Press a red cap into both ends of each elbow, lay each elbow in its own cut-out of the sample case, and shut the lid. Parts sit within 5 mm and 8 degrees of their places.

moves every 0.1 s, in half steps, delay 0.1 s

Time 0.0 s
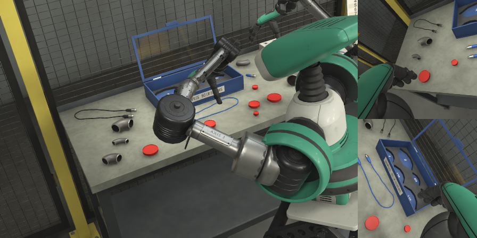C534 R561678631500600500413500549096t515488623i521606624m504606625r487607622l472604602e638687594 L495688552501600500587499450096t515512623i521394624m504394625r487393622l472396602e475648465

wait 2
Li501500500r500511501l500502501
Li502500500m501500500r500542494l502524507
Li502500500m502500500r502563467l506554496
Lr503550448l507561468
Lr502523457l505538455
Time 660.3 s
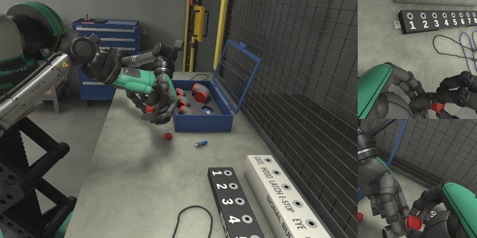C526 R485567404521593530596475513018t515531624i523563625m505565625r490543556l478541552e402567327 L484576410445535424429432520019t515470624i523436625m505436625r490457556l478458551e440567514

R506536511m500485494
R505538513
R502534512 Lt504472488i497520493m501518491
R501528509t503530487i498484494 Lt505471487i498519494m501518492
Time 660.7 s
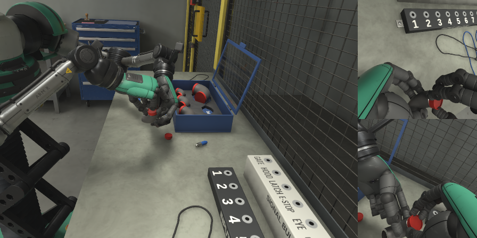C526 R486570405521593530596474513018t516531624i523563625m505565625r490543556l478541551e402568328 L484578411445536425430431519018t514467623i523433625m505433626r490457556l478458551e440567514

hold
R497514503
R494504500
R492486494
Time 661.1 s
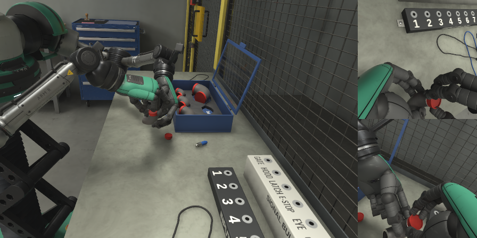C526 R486571405521593530596474513017t517532624i524563625m505565624r490543556l478541551e402568328 L484578410445536425430431519018t513465623i524432626m506430627r490457556l478458551e440567514

R489474489501500503500
R489472489
R492474492 Lt505471487i497517495m498517493
R496480494
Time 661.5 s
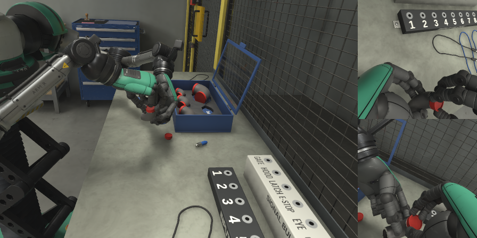C526 R485566403520593531596475512017t517532624i524563625m505565625r490543556l478541551e402567327 L484575409445535424430432520019t514469624i525436625m507435625r490457556l478458551e440567514

R497486497 Lt504468486i497513496m499513495
hold
hold
R500498500
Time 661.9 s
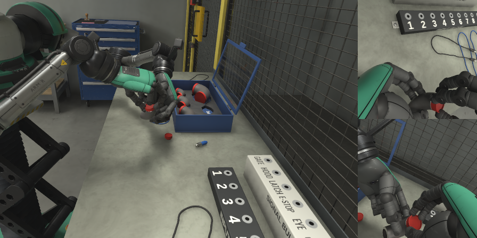C526 R484566403520593531596475513017t517532624i524563625m505565625r490543556l478541551e402566327 L484574409445535424429432521019t514470624i524436625m506436625r490457556l478458551e440567514

R501504503
R501504503 Lt503466485i498513495
hold
hold
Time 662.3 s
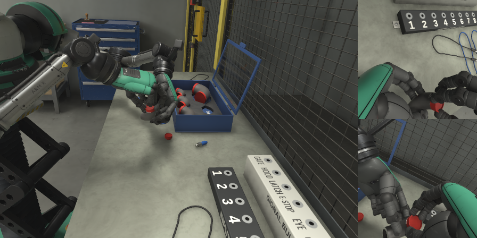C526 R485567403520593531596475513017t517532624i524563625m505565625r490543556l478541551e402567327 L484575410445535424429432520019t514469624i524436626m506435626r490457556l478458551e440567514

R498496499
Rt501523491i498488496m500488495
Rt500508498i499496499m500496499
Rt500499500i500501500m500501500
Rt500499500i500501500
